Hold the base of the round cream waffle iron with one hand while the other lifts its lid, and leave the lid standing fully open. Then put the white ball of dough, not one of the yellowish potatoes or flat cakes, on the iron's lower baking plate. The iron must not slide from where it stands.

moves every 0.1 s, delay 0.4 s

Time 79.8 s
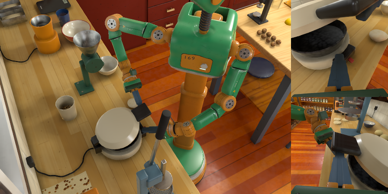C551 R497766447535540415408500462000e467700523 L500792435419551529534501594000e588746443

R472466484502507500500
R469468483503509500500
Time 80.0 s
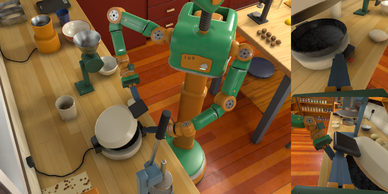C551 R494756445534540415407500463000e470693526 L500792435419551529534501594000e588746443

R466471481502510501500
R463473480502511501500
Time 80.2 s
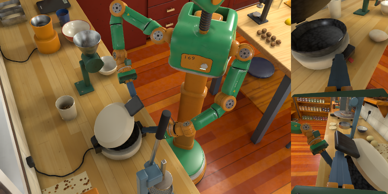C551 R490748443531541414406500466000e472686528 L500792435419551529534501594000e588746443

R461476479502512500500
R460479477501512500500
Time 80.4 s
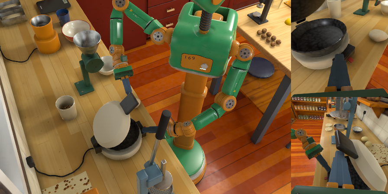C551 R484740440527543414404500470000e475679526 L500792435419551529534501594000e589746443

R459482475500513500500
R459484473500514500500
